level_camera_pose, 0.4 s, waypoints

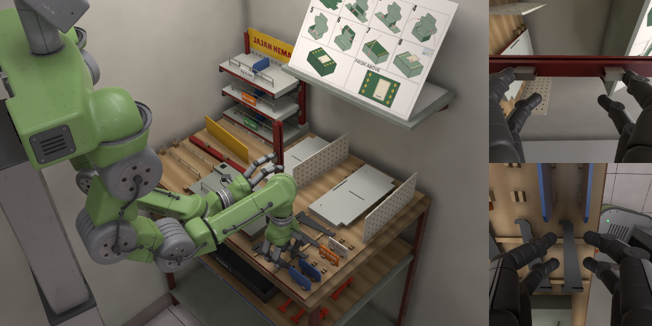R 32 1162 975, 0 100 0, -71 0 -70, 30, tips 18 -23 147, 18 23 147, -18 24 147, -18 -23 147. L 26 1014 1140, 88 -2 47, -1 -100 -2, 119, tips 19 66 146, 18 -69 145, -18 -46 149, -18 45 148. Base. Camera 2062, -4 64 77, 100 6 0
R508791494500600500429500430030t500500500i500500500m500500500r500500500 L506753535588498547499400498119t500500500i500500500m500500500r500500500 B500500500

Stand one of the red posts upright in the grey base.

R508790494500600500429500430030 L506758535588498547499400497105t500496501i501511502m500488499r500512499
